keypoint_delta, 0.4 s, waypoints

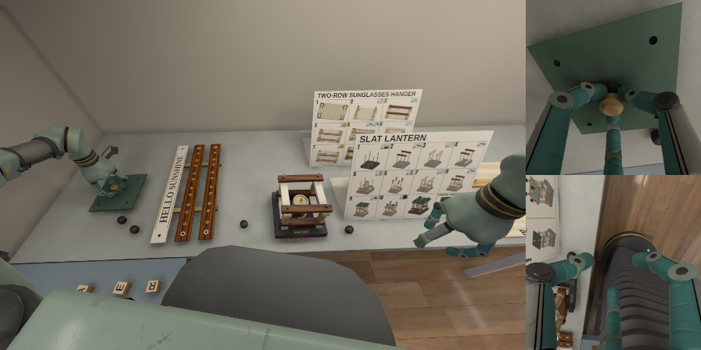R 389 430 165, 0 100 -1, -26 -1 -96, 53, tips 0 -35 147, 30 17 147, -30 17 147. L -551 595 423, 0 100 0, 95 0 31, 17, tips 0 14 145, 15 -8 146, -16 -9 146. Base. Head 8 50. Camera 1429, 0 77 63, 100 0 0

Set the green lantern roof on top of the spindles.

R500500500501500504499500495t500500500i500500500m500500500 L597452482486501490515501509t500489495i484509491m515509491 B500500500
